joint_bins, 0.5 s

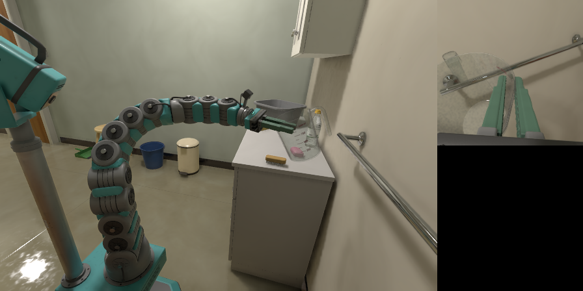R joints 66 -1 -20 22 -41 16 -82, 226 -520 263, -37 -93 -5, -88 37 -30, 12. Torso joints 199. Camera -379 -456 439, 89 23 -39, 26 -96 3

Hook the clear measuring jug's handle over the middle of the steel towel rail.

173 121 112 137 122 116 181 1 128
